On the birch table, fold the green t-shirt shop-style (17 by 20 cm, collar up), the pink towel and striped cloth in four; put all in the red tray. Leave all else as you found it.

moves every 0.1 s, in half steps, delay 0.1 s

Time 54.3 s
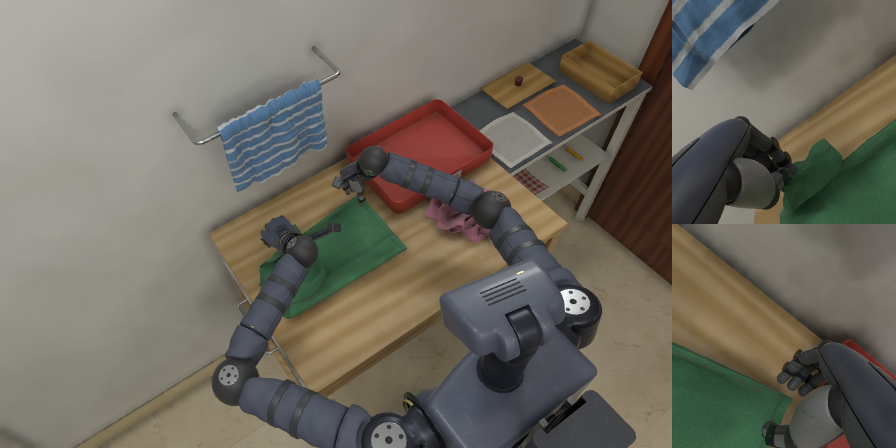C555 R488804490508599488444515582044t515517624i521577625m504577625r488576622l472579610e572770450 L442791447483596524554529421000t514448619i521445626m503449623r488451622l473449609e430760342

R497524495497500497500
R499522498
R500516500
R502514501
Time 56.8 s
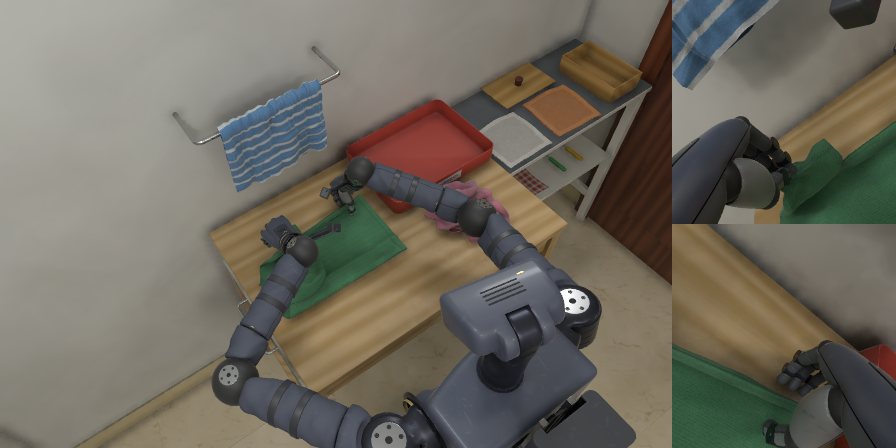C555 R481810488509599486444517581038t515521624i521574625m504575625r488575622l472577610e565772447 L442791447483596524554529421000t514448619i521445626m503449623r488451622l473449609e430760342

R504500493t500501500i500498500m500497500
R505500495t500508499i500496500r500496500l500496500
R505500495t501518496i499490498m500494499
R505500495502500501500t500498500i500499500m500498500r500496500l500496500
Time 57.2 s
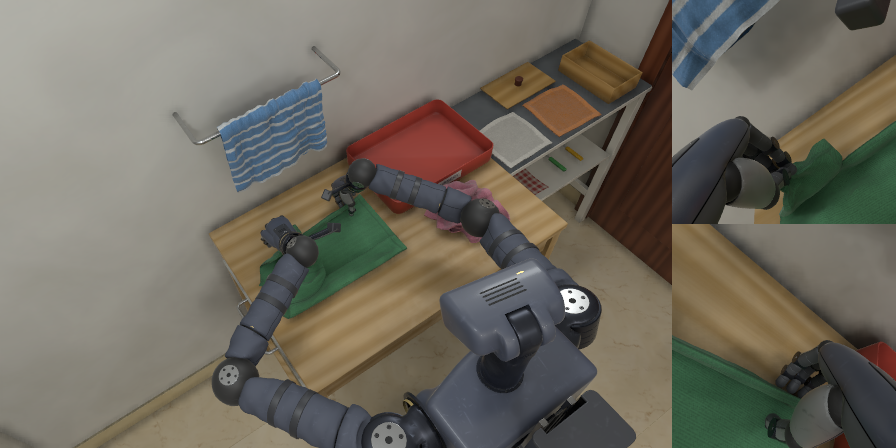C555 R482811487509599486444517581024t515531623i521568625m504571625r488571622l472573610e567772447 L442791447483596524554529421000t514448619i521445626m503449623r488451622l473449609e430760342

R505500495t500505499i500495499m500497499r500494500l501494500
Rt499492502i500501501m500498501r500497500l501497500
R502500499499500502500t500501500i500499500m500499500r500496500l500496500
R503498497501500502500t501512497i500494499m500497500
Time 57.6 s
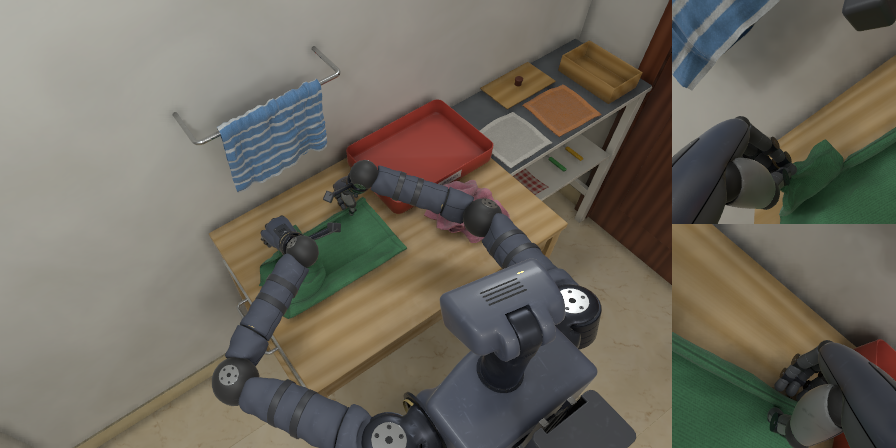C555 R483811486508599487444515581021t515530623i521566625m504568625r488566622l472568610e568773448 L442791447483596524554529421000t514448619i521445626m503449623r488451622l473449609e430760342

R505498497t500498501i500500501m500499500
R506498500502500501500t501507498i500495499m500497499r500497500l500497500
Rt499495503i500500501m500498501
R504500499502500501500t499499501i500496500m500496500r500496500l500496500
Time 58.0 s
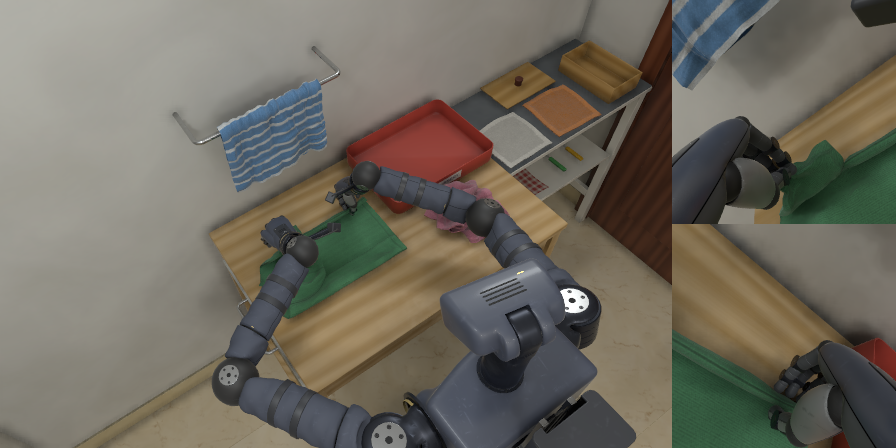C555 R484810486508599488444514582013t516536623i521562625m504565625r488563622l472565610e570774448 L442791447483596524554529421000t514448619i521445626m503449623r488451622l473449609e430760342

R506498500501500502500t499498502
R506498502501500502500t500503500i500496500m500495500r500496500l500496500
R505498503i500496500m500496500e509494504
R505498503502500501500t500504500i500496500m500496500r500494500l501494500
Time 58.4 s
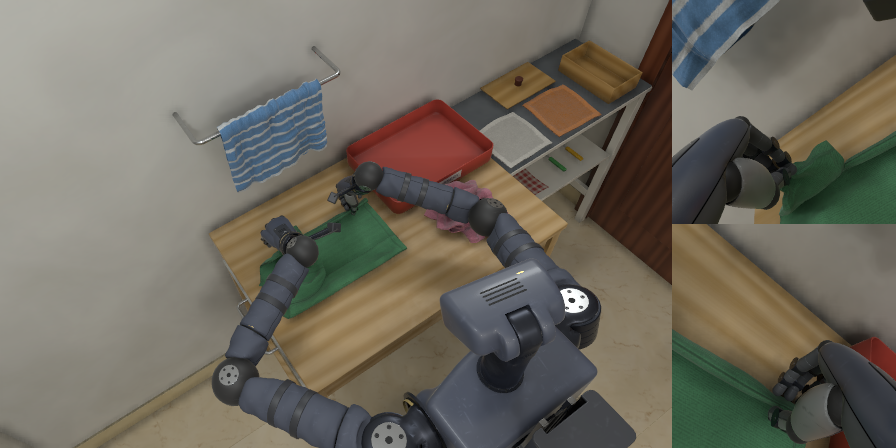C555 R485810486507599489444513582009t515535624i521558625m504561625r488559622l472561610e572774449 L442791447483596524554529421000t514448619i521445626m503449623r488451622l473449609e430760342

R505496503504500501500t500504500i500495500m500495500r500494499l501494500
R504498501i500495500r500494499l500494499
R502498501501500502500t500504500i500495500m500495500r500494500l500494499
Rt500504500i500494499m500495500l500494500
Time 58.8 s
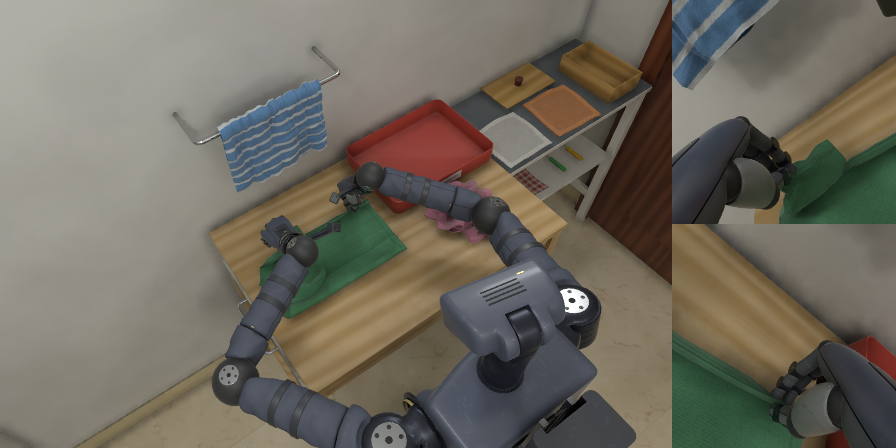C555 R485810487505599491444510582000t515539625i521553626m504555625r488551622l472552609e573774450 L442791447483596524554529421000t514448619i521445626m503449623r488451622l473449609e430760342

Rt500505500i500494499m500495500r500495500
Rt500506500i500494499m500495500
Rt500507499i500494498m500495500
R502500501t501512496i499492498m500497499
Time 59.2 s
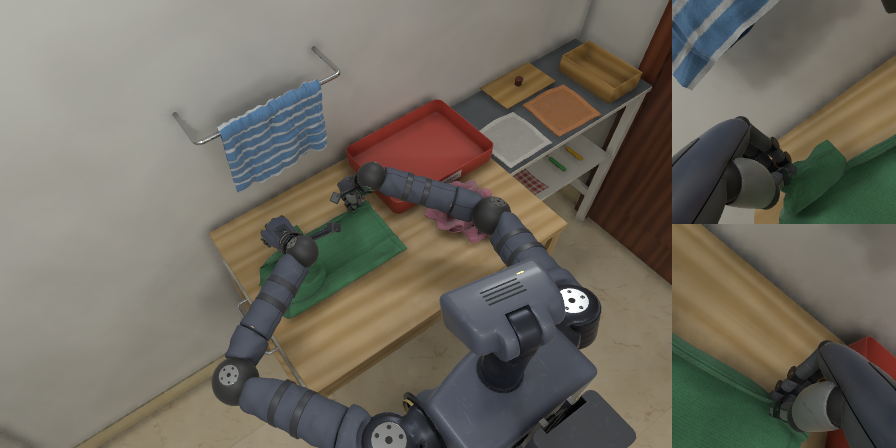C555 R485810487505599491444510582000t515539626i522552626m504551626r488547622l472549610e574774450 L442791447483596524554529421000t514448619i521445626m503449623r488451622l473449609e430760342

Rt503529487i497483493m501493496
Rt505543475i496475487m501489493
Rt506546472i494474486m501488492
Ri492477488m502488493
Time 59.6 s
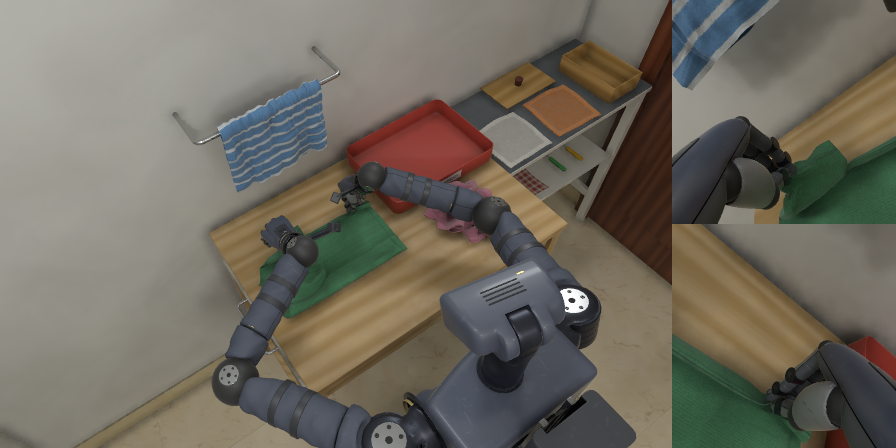C555 R486810487505599491444510582000t515546624i524550626m502550625r488547622l472549609e574774450 L442791447483596524554529421000t514448619i521445626m503449623r488451622l473449609e430760342

Rt507540475i494475487
Ri495473486
hold
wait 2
R501496498502500501500 L503500495
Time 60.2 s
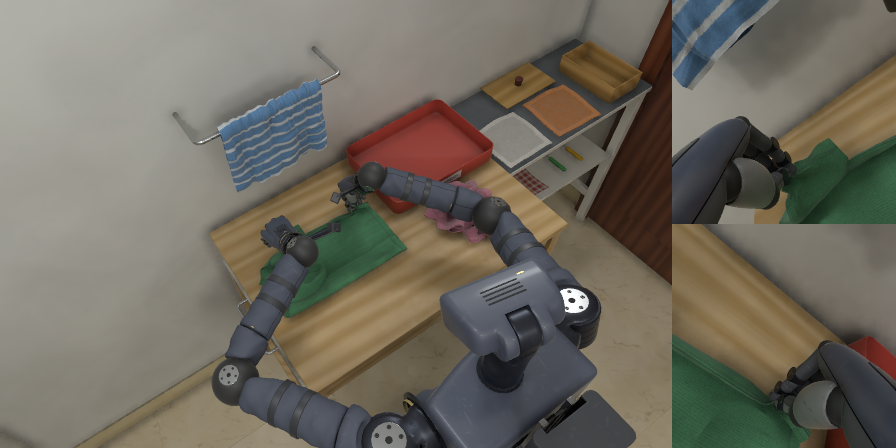C555 R486810487505599491444510582000t514548623i522552626m502551625r488547622l472549609e574774450 L442791447483596524554529421000t514448619i521445626m503449623r488451622l473449609e430760342

R503492497505500503500 L506500491502500501500
R505490495507500504500 L507502489503500503500
R506490493507500504500 L509502488503500503500
R506490493507500506500 L512504487503500503500
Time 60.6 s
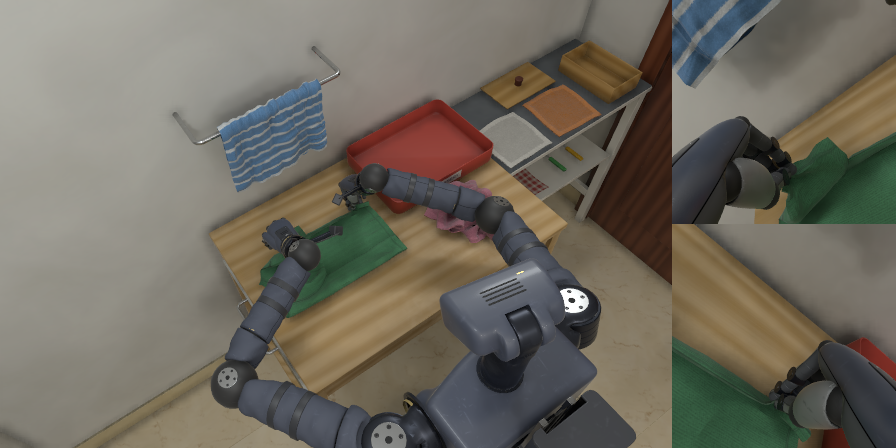C555 R486808486503600496443505582000t514548623i522552626m502550625r488547622l472549609e576774450 L443791445482595526554531422000t514448619i521445626m503449623r488451622l473449609e430761341

R506490491509500506500 L510504486503500503500
R507488489511500507500 L512506485505500503500
R509490490512500509500 L513506481505500503500e494502484
R511492488514500510500 L516510479505500503500e494500484
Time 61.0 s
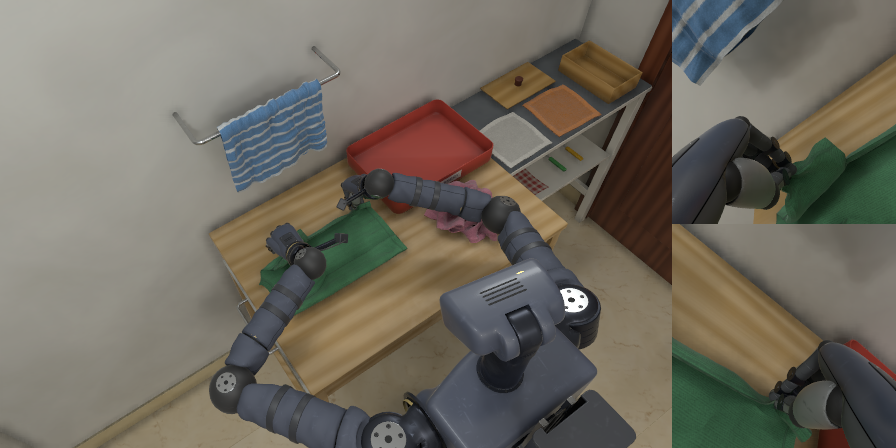C555 R487806485497600503443496582000t514548623i522551626m502550625r488547622l472549609e581776451 L446793442480594529553535423000t514448619i521445626m503449623r488451622l473449609e429762338

R512494485514500510500 L516508479507500504500e496508484
R514494479516500510500 L518510478507500504500e496512484
R516496477515500512500 L518512478507500506500
R516498477515500512500 L516514477507500506500
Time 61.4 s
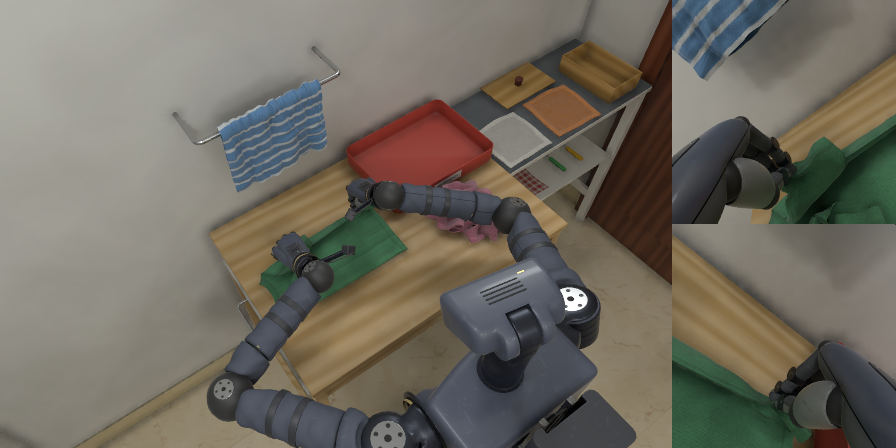C555 R490805481490598515444482581000t513548623i522551626m502550625r488547622l472549609e588779452 L449795438477591534551541425000t514447619i521445625m503449623r488451622l473449609e428764335

R518498480516500510500 L516514479507500506500t506474483
R516502479514500510500 L516516479507500506500
R513504481514500510500 L515516481507500504500
R513508483514500510500 L513516483507500504500
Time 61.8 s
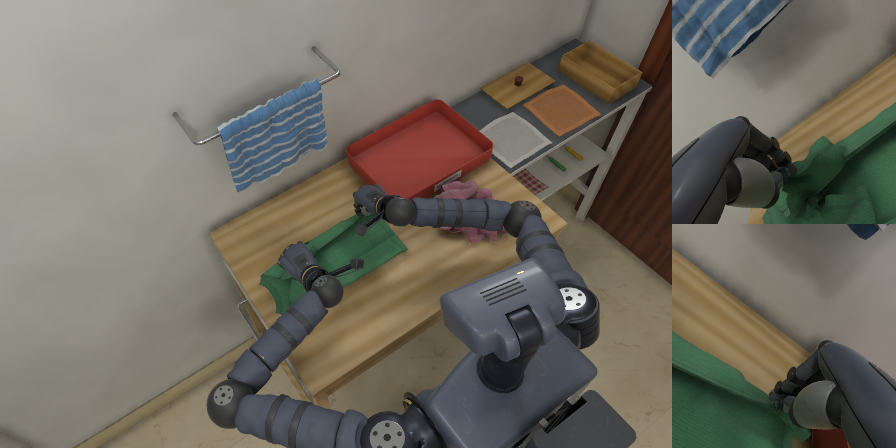C555 R493805477481594527446467578000t513548623i522551626m501550625r488547622l472549609e595782451 L452798433473588539550548428000t514447619i521445625m503449623r488451622l473449609e427767332

R513508483512500509500 L512516485505500503500
R512508485511500507500 L512514485505500503500
R510508486511500507500 L509512488505500503500
R509510488509500506500e515508498 L509512490503500503500
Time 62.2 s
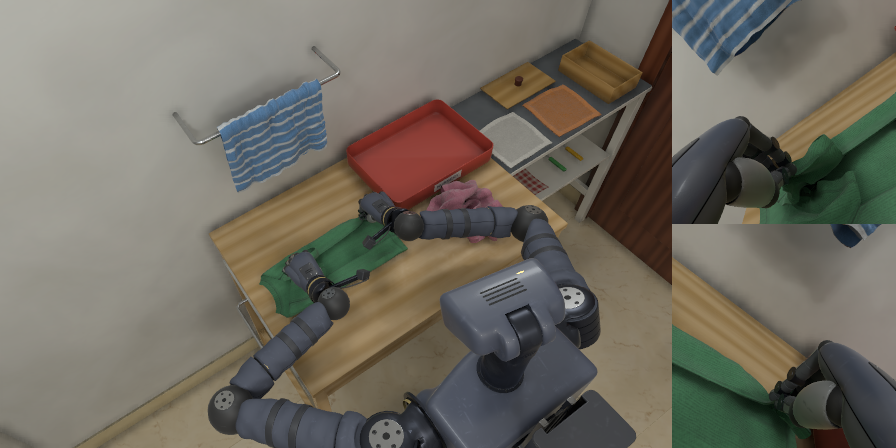C555 R495806474477591534448459575000t513548623i522551626m501550625r488547622l472549609e599786450 L454801431471586543548552429000t514447619i521445625m503449623r488451622l473449609e427770330

R509508490507500506500 L506512491503500503500
R506506491507500506500 L506508491
R506508491505500503500 L506508493502500501500
L503506497502500501500e500498500
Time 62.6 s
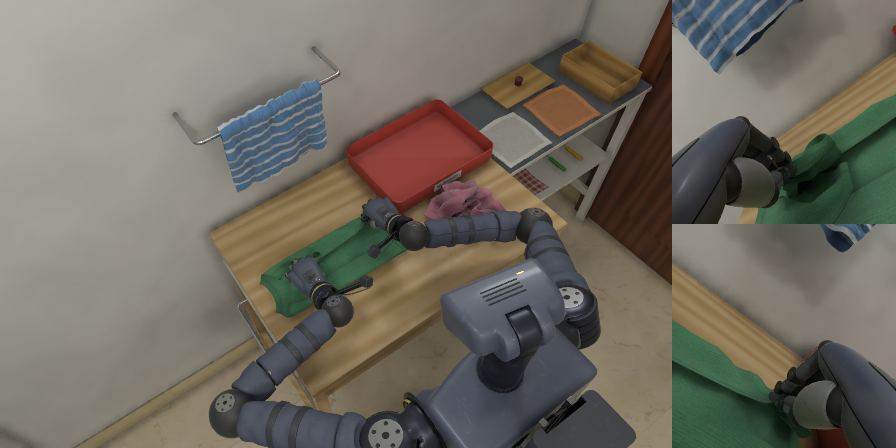C555 R497808472473589538450454573000t513548623i522551626m501550625r488547622l472549609e602788449 L456803429470584544548554430000t514447619i521445625m503449623r488451622l473449609e428772330

R502500499502500501500
R500500500 L500498500
hold
hold
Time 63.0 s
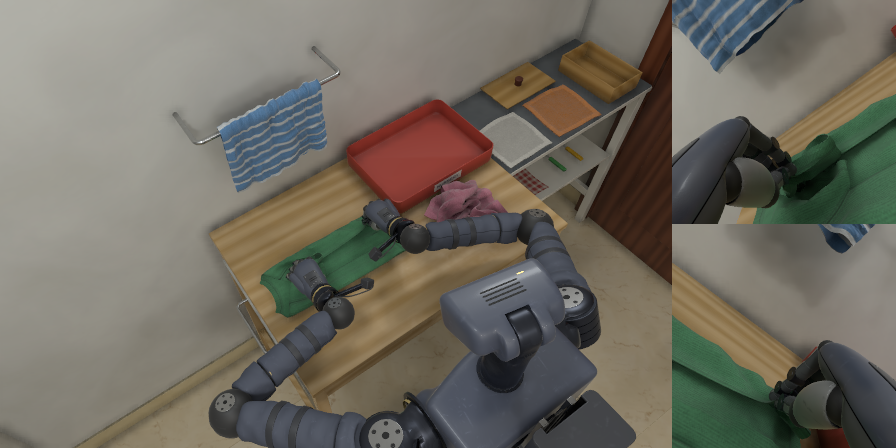C555 R497808472473588539450453573000t513548623i522551626m501550625r488547622l472549609e602788449 L456803429470584545548554431000t514447619i521445625m503449623r488451622l473449609e427772330

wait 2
R499502502 L499502502498500499500
R497504505498500499500 L497504505
R497506505 L496504507498500499500
R497504505499500498500 L498504506497500497500
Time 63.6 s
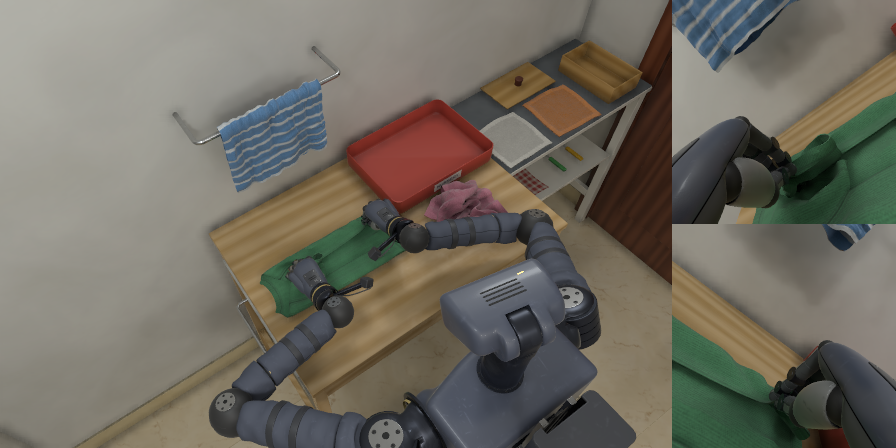C555 R496809473473589538450454573000t513548623i522551626m501550625r488547622l472549609e601788449 L455804430470585544548553430000t514447619i521445625m503449623r488451622l473449609e428772330

R497504503497500497500 L501502504495500497500
L501500502495500497500
R499500502496500499500 L499500502495500497500
R500500500495500497500i496473486 L499500502495500497500t506475483
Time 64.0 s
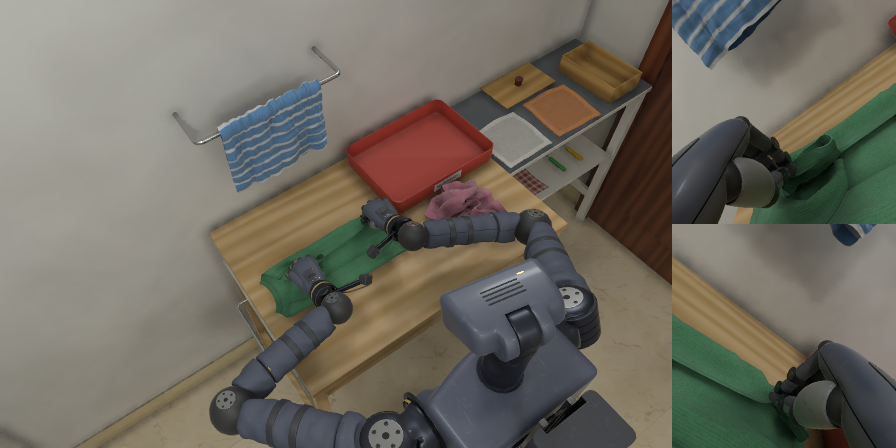C555 R496809473475590536449456574000t513548623i522551626m501550625r488547622l472549609e601787449 L455804430472587540549549428000t514447619i521445625m503449623r488451622l473449609e428771331

R500498500495500497500t506528484i497480490m503491495r500503500l500502500 L501498502493500494500t505483490i499518492m502505498r500498500l499498500
R501496498493500496500t503509496i499494498m502497498r500505500l499505500 L504498501491500494500t502503500i500506497m501498500r500493500l500495500
R501496498493500494500t502489501i500508500m502508500r500511500l500509500 L504498499489500493500t500518505i500496500m501492502r500489500l499490500
R501496498491500494500t502491501i499502499m502503499r500505500l500505500 L504498499489500493500t499520505i497496500r500492500l500493500
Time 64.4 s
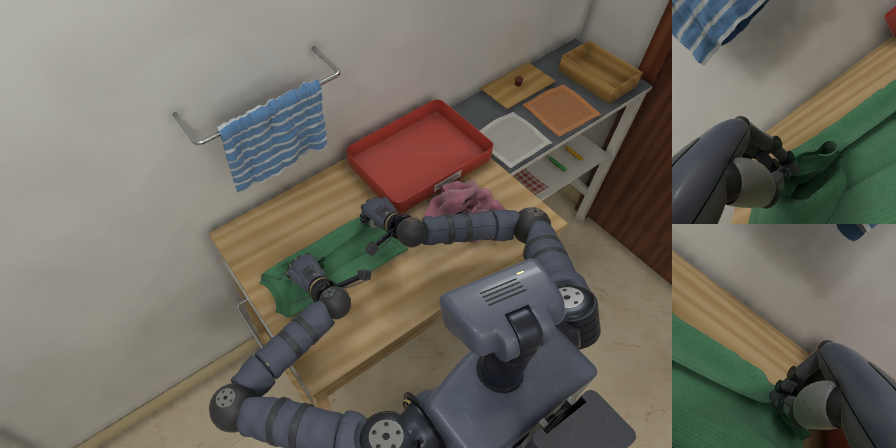C555 R496809473479593531447463576000t514545623i523556627m503555626r488554621l472555609e600786450 L456804430476591534551541425000t515454621i523444625m504445624r488443622l472442609e428770332

R501496498491500494500t502481502i498512499m502510500r500509500l500510500 L504498499488500491500t500524505i499493500m500487503r500492500l500491500
R502496499491500494500t501490501i499503498m501503500r500503500l500504500 L506498500488500491500t500510502i499495500m500495501r500497500l500495500
R502496499489500493500t500490500i500508499m500508500r500509500l500509500 L507498498487500493500t500506500i499493500m500494500r500494500l500493500
R502496499489500493500t499497500i500502500m500503500r500505500l501505500 L507498498489500493500t500502500
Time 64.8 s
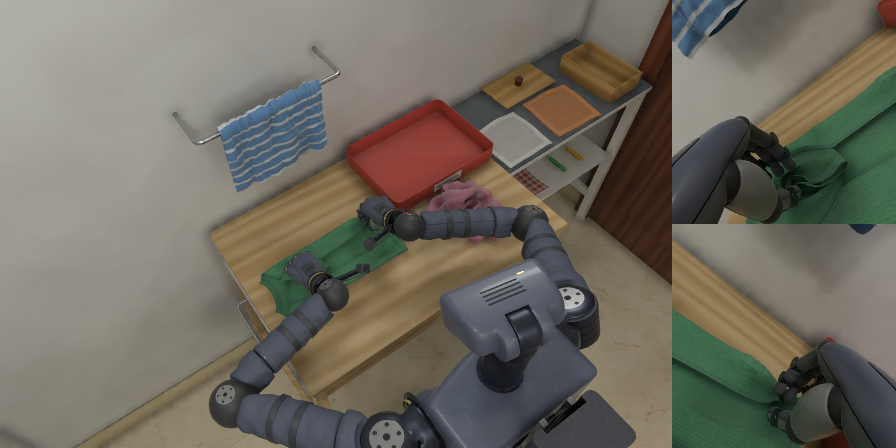C555 R497808472483596524446471579016t515530624i521562624m504562625r488561621l472563610e598784451 L458804430482595526554531422019t515471624i521437625m504436625r488436622l472434609e428768334

R501496498491500494500t500496500i500505501m500505500r500506500l500506500 L507498498489500493500t500503500i500496500m500496500r500496500l500496500
R501498498491500494500t500497500i500504501m500504500r500504500l500504500 L507498496489500493500t500503500i500497500m500497500r500497500l500497500e500488506
R502498499491500494500i500503500 L508498494489500493500
R502498499493500494500t500498500i500502500m500503500r500503500l500503500 L510500494491500494500t500502500i500498500r500498500
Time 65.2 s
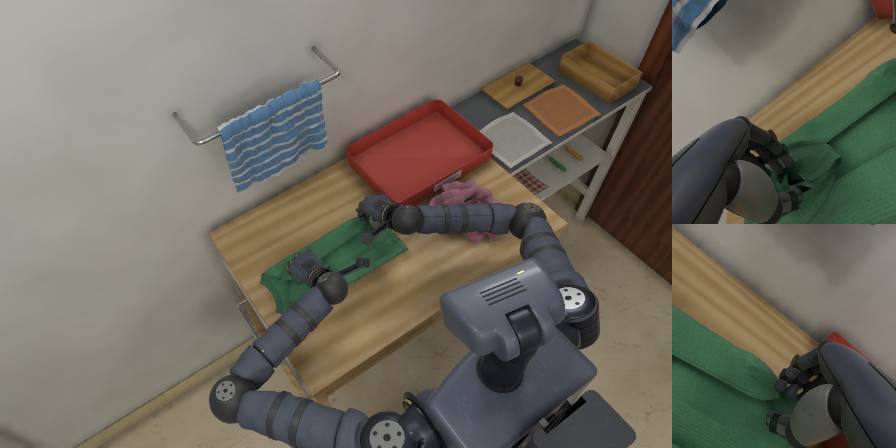C555 R497808472487597518445478580024t515528624i521566625m504566625r488566621l472568610e597782451 L459804429486597519555524420025t515473624i521433625m504433625r488433622l472430609e428766336

R503498497493500494500 L512500495491500494500m500499500
R503498497493500494500t500498500i500502500m500502500r500502500l500502500 L512500493491500494500t500502500i500498500m500499500r500498500l500498500
R503498497491500496500 L513500491491500494500t500501500m500499500r500499500
R503496497491500496500t500498500i500502500m500501500r500502500l500502500 L513500489491500494500t500501500m500499500r500499500
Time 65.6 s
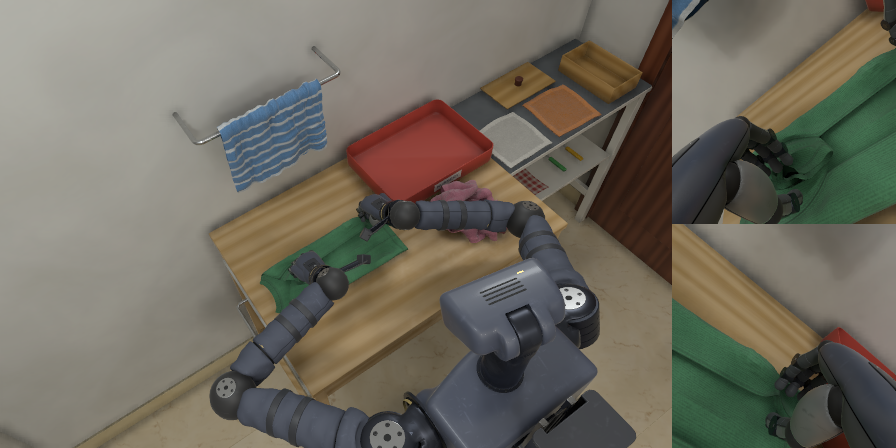C555 R498808471491599512444484581028t515526624i521568625m504568625r488569621l472570609e595781451 L462804427491599513556516419029t515475624i521431625m504432625r488431622l472429609e429765337

R503496497493500494500m500501500r500501500 L515500490491500494500m500499500
R503498497493500494500t500498500i500501500m500501500r500501500 L516500488493500494500t500501500i500499500m500499500r500499500
R503498497493500494500t500499500r500501500 L518502488493500496500m500499500
R503498497493500494500t500499500i500501500m500501500l500501500 L518502486491500496500t500501500m500499500l501499500
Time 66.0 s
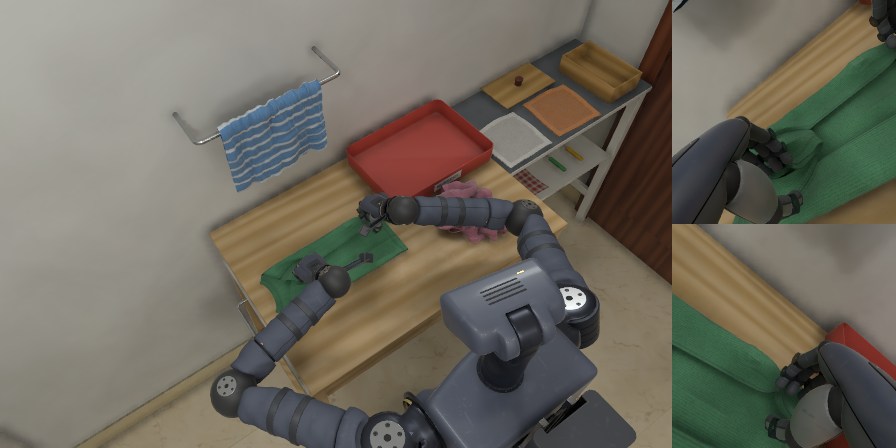C555 R498807470495600507443491582030t515524624i521569625m504569625r488570621l472572610e594780452 L465804424495600507556509418030t515476624i521430625m504430625r488430622l472428609e429765338

R503498495493500496500 L520500487491500494500e500488506
R505498495493500496500e499490504 L521500485493500494500l500499500e501490504
R505498495493500494500 L521502483493500496500
R505498497493500494500 L521502485493500496500
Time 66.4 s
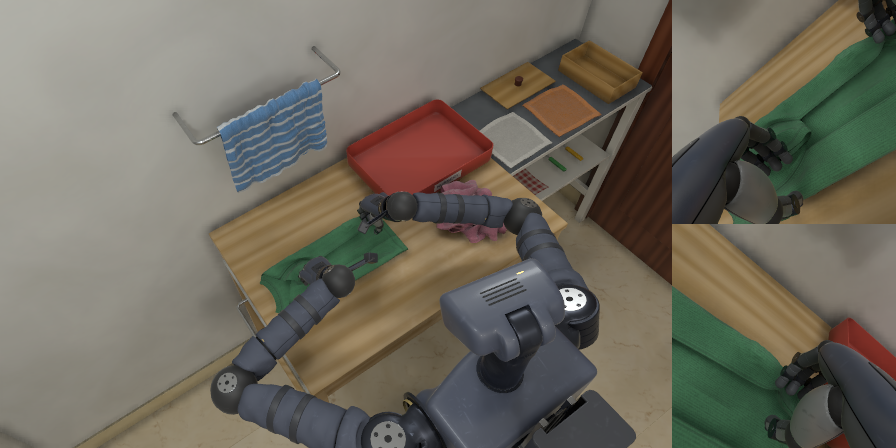C555 R500807469498600502443497582031t515524624i521570625m504570625r488571621l472573610e593778452 L470805420499600502557502418031t515476624i521430625m504430625r488430622l472427609e429763339

R503500497 L513502491
R501498498
hold
hold
hold
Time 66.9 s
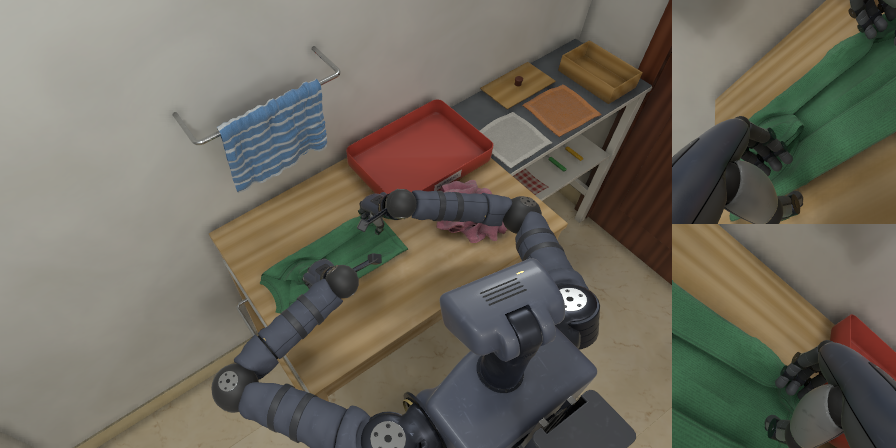C555 R500807468500600500443500582031t515524624i521570625m504570625r488571621l472573610e593778452 L471805419500600500557500418031t515476624i521430625m504430625r488430622l472427609e430763340

hold
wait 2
R497486497500496500500 L495486497500504500500
R492472492500492500500 L491472494500506500500
R490464489500492500500 L488466491500508500500
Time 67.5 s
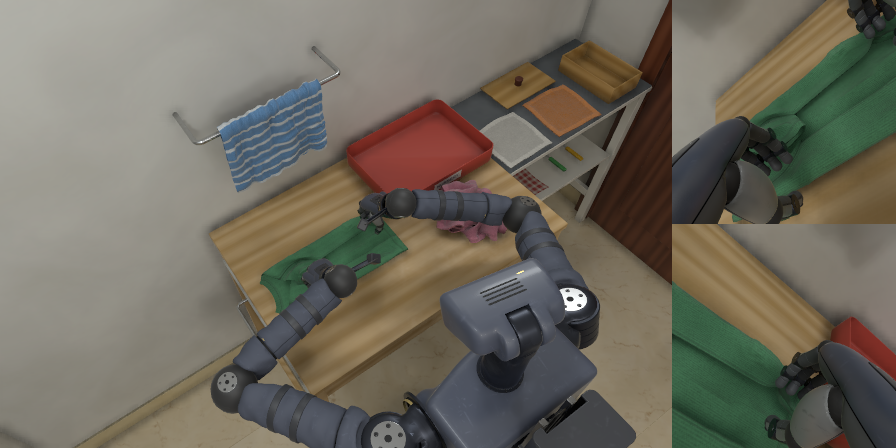C555 R499804468500600500441500581031t515524624i521570625m504570625r488571621l472573610e592777453 L470802419500600500555500416031t515476624i521430625m504430625r488430622l472427609e429762338

R491466487500490500500 L488466491500508500500
R488470489500490500500 L486470490500510500500
R487476488500488500500 L484472490500510500500
R483484485500486500500 L483480487500512500500
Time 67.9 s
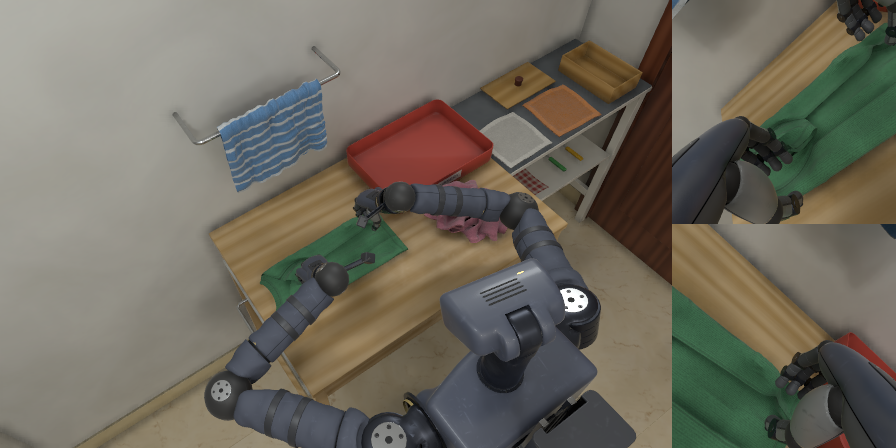C555 R496797465500600500434500575031t515524624i521570625m504570625r488571621l472573610e590774453 L467795416500600500548500412031t515476624i521430625m504430625r488430622l472427609e427759334

R482486483500484500500 L481484487500514500500
R478488480500484500500 L477488486501514498500
R476488479500482500500 L475488485500516500500
R473488476500480500500 L474490483500518500500
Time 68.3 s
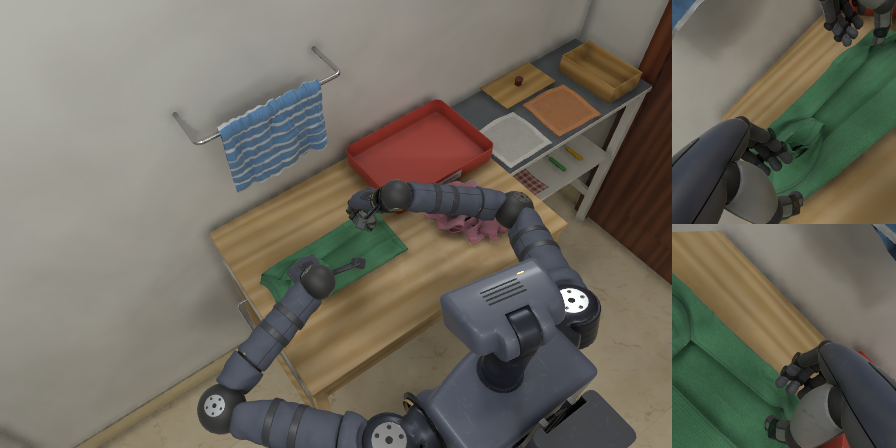C555 R491795461500600500425500566031t515524624i521570625m504570625r488571621l472573610e586773453 L462792413500600500537500407031t515476624i521430625m504430625r488430622l472427609e425759326

R469488475500478500500 L470488482500520500500
R466488472500476500500 L466488479500522500500
R461488469499474502500 L462488478500524500500
R459488467499472502500 L459488477500526500500
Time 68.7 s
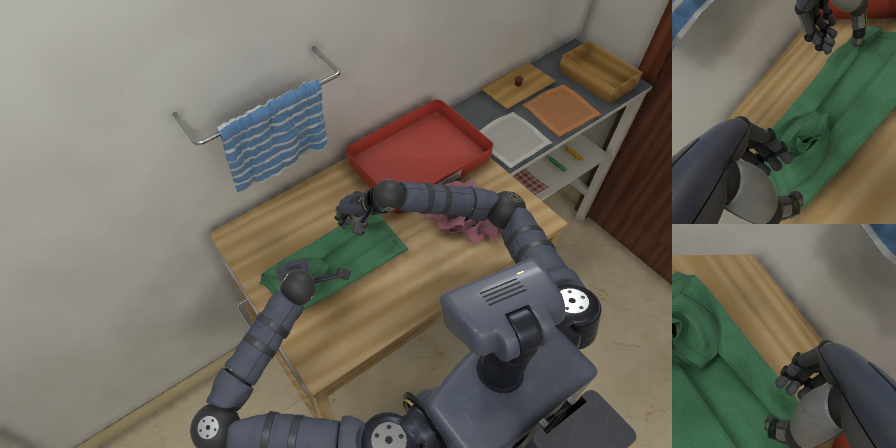C555 R485792455500600500415500553031t515524624i521570625m504570625r488571621l472573610e581772452 L456790410500600500524500403031t515476624i521430625m504430625r488430622l472427609e424759316

R457490466500472500500e467488493 L459490475500528500500
R453490465500470500500 L457492474500530500500
R451492464500468500500 L455492474500532500500e502496455
R453494465500468500500 L453494475498532499500e502494461
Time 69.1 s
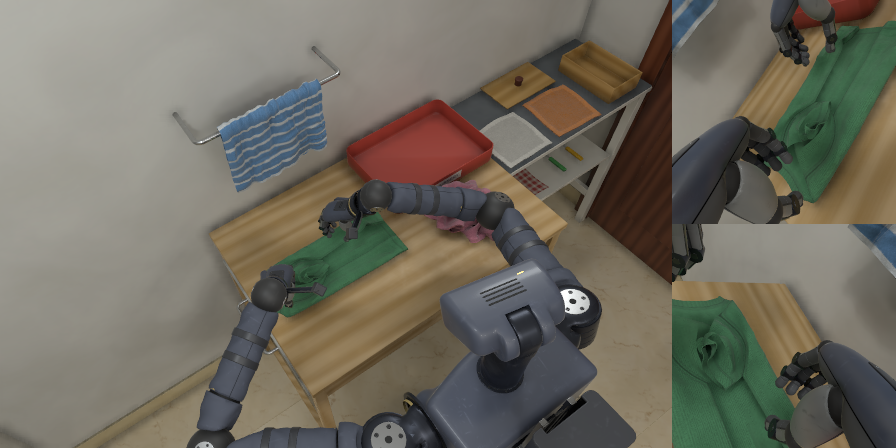C555 R475790448500600500406500533031t515524624i521570625m504570625r488571621l472573610e573770450 L446788404500600500502500400031t515476624i521430625m504430625r488430622l472427609e424759306

R457496468500470500500 L454494478500530500500
R473498478499480502500 L473498487500518500500
hold
L500498500
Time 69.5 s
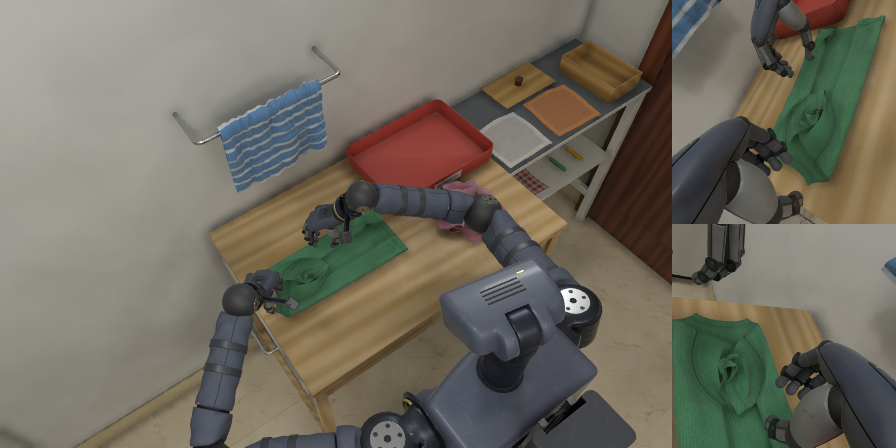C555 R468790443500600500402500519031t515524624i521570625m504570625r488571621l472573610e567769448 L440788401500600500488500401031t515476624i521430625m504430625r488430622l472427609e424758301

L502498501
hold
hold
R497500497500496500500 L495500497500504500500t500501500i500499500m500499500r500499500
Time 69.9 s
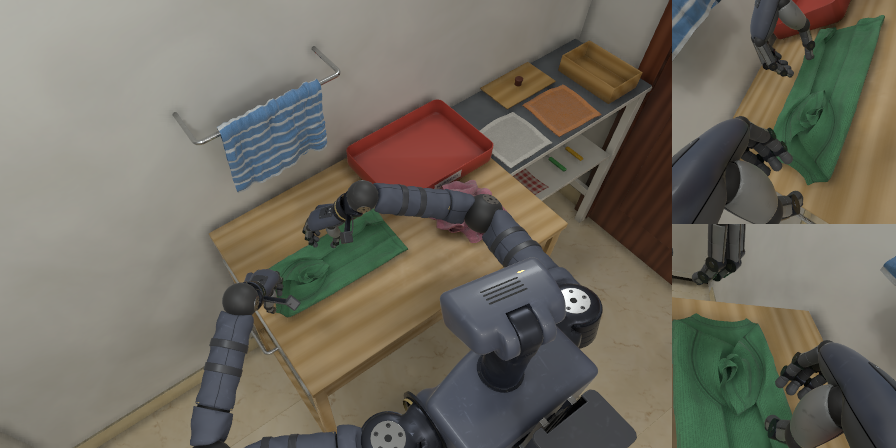C555 R469790444499600500402499519031t515524624i521570625m504570625r488571621l472573610e568769448 L440788401500600499488500401031t515476624i521430625m504430625r488430622l472427609e424758301

R493500494500492500500 L491500496500508500500t500502500r500498500l500499500
R488500491500490500500 L487500495500508500500m500499500
R486500490500488500500 L485502494500510500500t500502500i500498500m500498500r500498500l500498500
R486500490500488500500 L483502493500512500500
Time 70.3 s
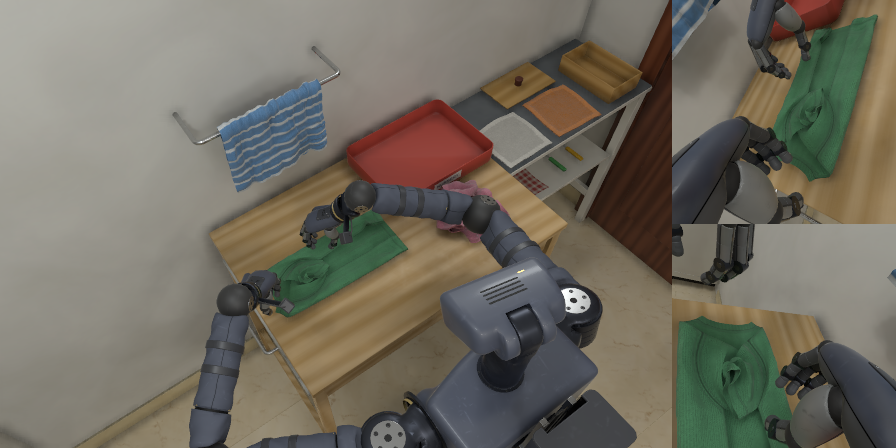C555 R466790442499600500401500511031t515524624i521570625m504570625r488571621l472573610e565769447 L437788400500600499481500402035t515478624i521428625m504428625r487427622l472426609e424759301

R484500490500486500500 L481500493500512500500t500502500i500498500m500498500r500498500l500498500
R481500485500484500500 L479500492500514500500
R479502484500482500500 L476502490500516500500t501503500i500498500m500498500r500498500l500497500
R478504482500480500500 L472502489500518500500
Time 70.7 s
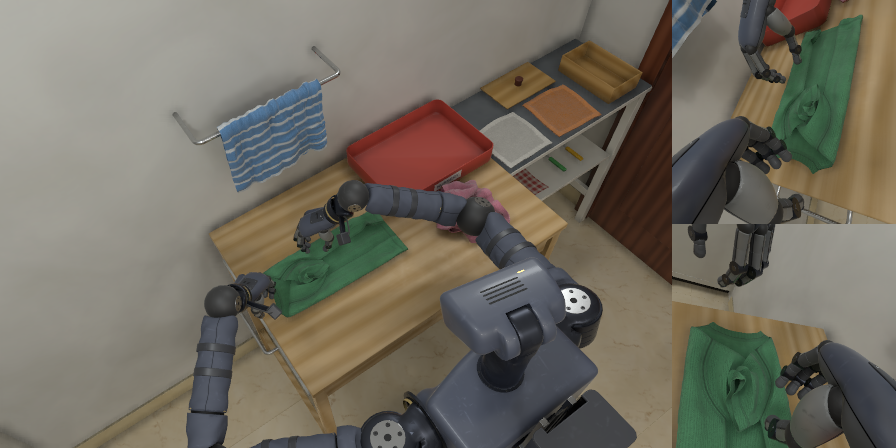C555 R463790439500600500400500500031t515524624i521570625m504570625r488571621l472573610e561769445 L433788399500600500472500404038t515480624i521426625m504426625r487426622l472424609e424759300

R474504481500478500500 L470502488500520500500t500503500i500497500m500497500r500497500l500497500
R473504478500476500500 L468502487500522500500
R471504476500474500500 L466502487500522500500t500503500i500497500m500497500r500497500l500497500
R469506475502474501500 L464502486500522500500
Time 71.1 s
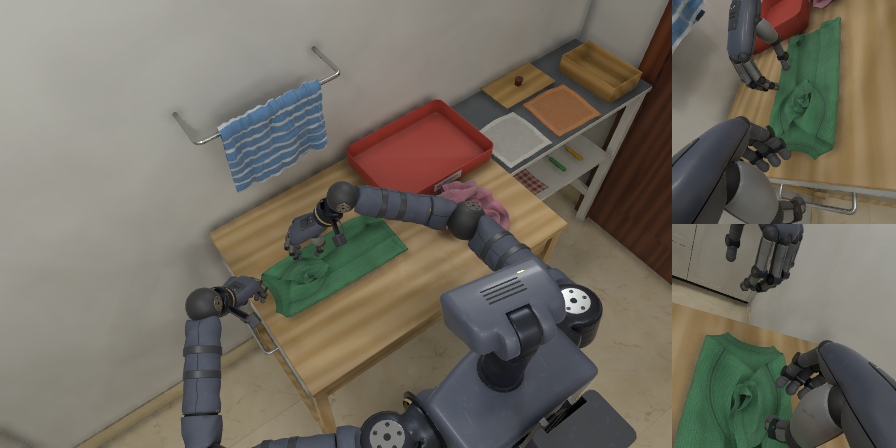C555 R456791434500600500402500480031t515524624i521570625m504570625r488571621l472573610e555768442 L425789396500600500455500411045t515483624i521423625m504423625r487422622l472420610e424760300

R467508475502474501500 L464502486500524500500t500503500i500497500m500497500r500497500l501497500
R467510475499476502500 L466502487500524500500
R469510475499476502500e469490477 L466502487500522500500t500503500i500497500m500497500r500497500l500497500
R471512476500476500500e469478477 L468502487500520500500e496498515
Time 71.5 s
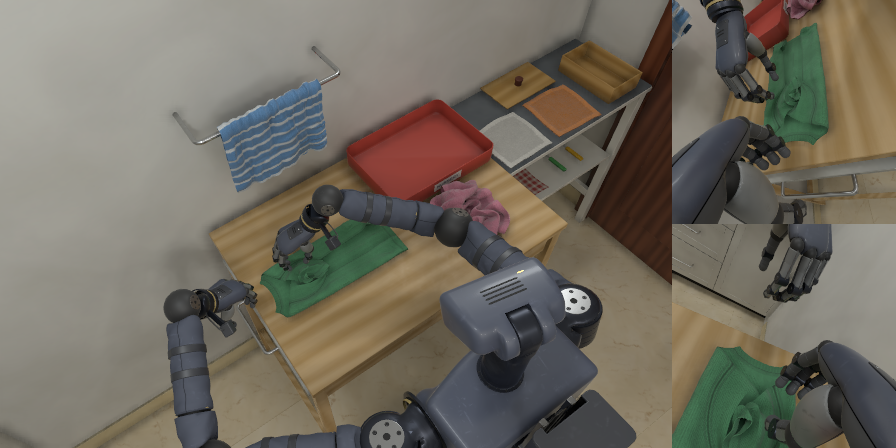C555 R450793430499600500406499465031t515524624i521570625m504570625r488571621l472573610e547767436 L419789393500600500442500418050t515486624i521420625m504420625r487420622l473417610e424761303

R471512476500478500500e467474475 L470502488500520500500t500503500i500497500m500498500r500498500l500498500e496496515
R471518476500478500500e466480470 L472500489499520502500e500496516
R471528476500478500500e465486466 L474502489498518501500t500502500m500498500r500498500l500498500e501500519
R475536479500482500500e469492467 L477502492498514499500e500500516
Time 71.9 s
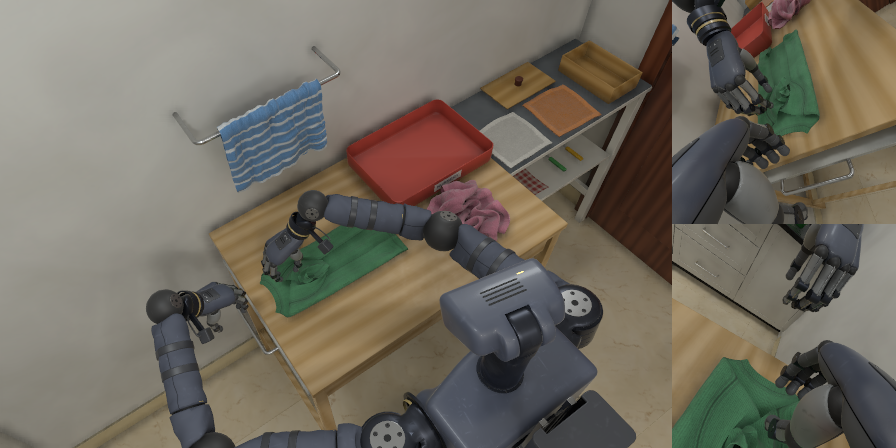C555 R443798424500600500415500448031t515524624i521570625m504570625r488571621l472573610e540763430 L412790391500600500430500428056t515489624i521418625m504418625r487417622l472414610e424761307

R479538484500486500500e474496473 L479502492500512500500t500502500i500499500m500498500r500498500e502498515
R488536491500492500500e482502481 L483500493500512500500
R493532494500496500500t500501500i500499500r500499500l500499500e494500490 L487500495500512500500i500498500l500499500
R499528498m500499500e501506498 L487500495500510500500m500499500r500499500
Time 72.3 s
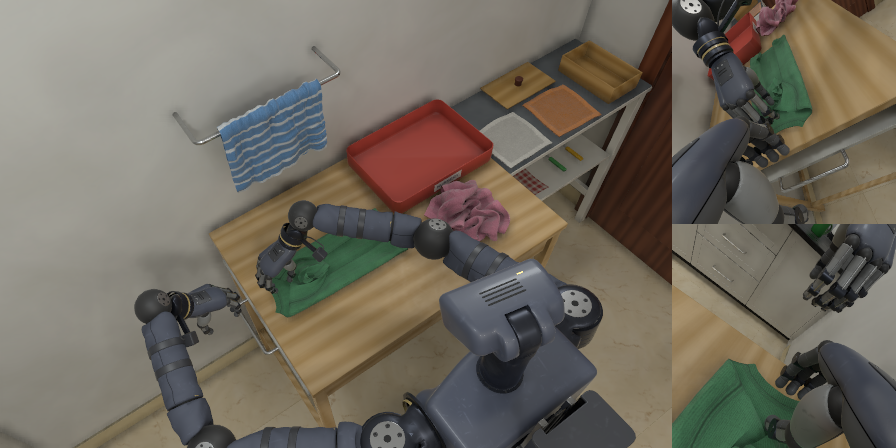C555 R440805422500600500417500444031t515524624i521570625m504570625r488570621l472573610e536762426 L409790389501600500425500434058t515490624i521417625m504416625r487416622l472414610e424760310

R500524500e500506500 L489500495500508500500
R500516500 L492500498
hold
hold
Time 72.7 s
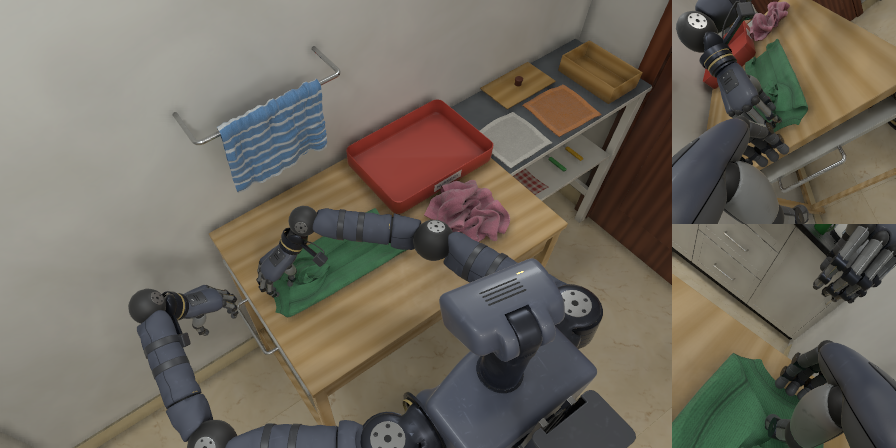C555 R440809422500600500418500443030t515525624i521569625m504569625r488570621l472572610e536763426 L407790389501600500423500437059t515490624i521416625m504416625r487415622l472413610e424760311

hold
R500502500
R500504500
R498508499e499496498
R498510501e497492497
R496510501
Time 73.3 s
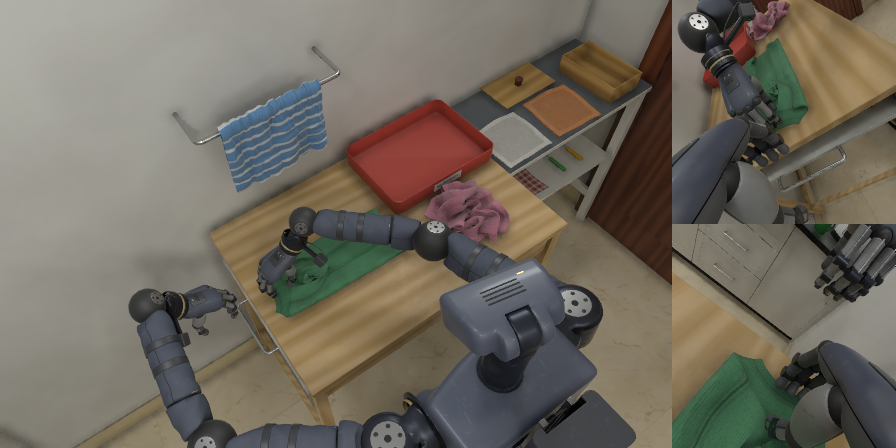C555 R440810422500600500418500443030t515525624i521569625m504569625r488570621l472572610e535763425 L407790389501600500423500437059t515490624i521416625m504416625r487415622l472413610e424760311

R496510499
R498508499
R499506502
hold
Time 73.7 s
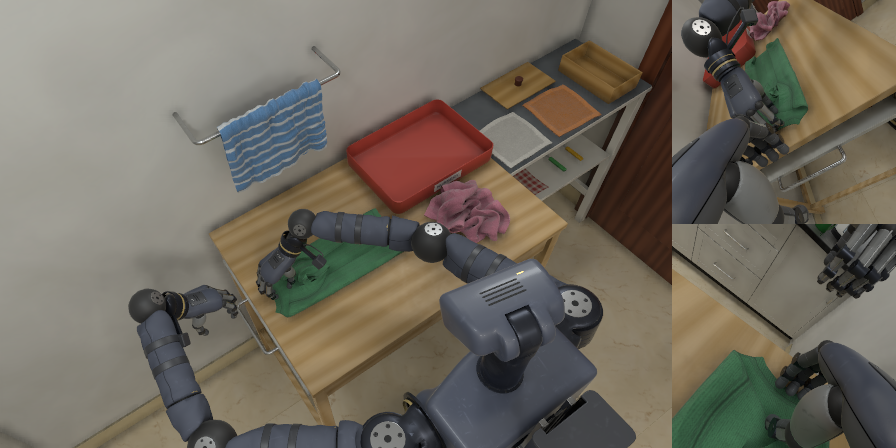C555 R439812422500600500418500443030t515524624i521569625m504569625r488570621l472572610e534763424 L407790389500600500423500437059t515490624i521416625m504416625r487415622l472413610e424760311

R500504500
hold
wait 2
R501504502t500504500i500498500m500499500r500494500l501494500
R503504503t501516496i500492498m500496499
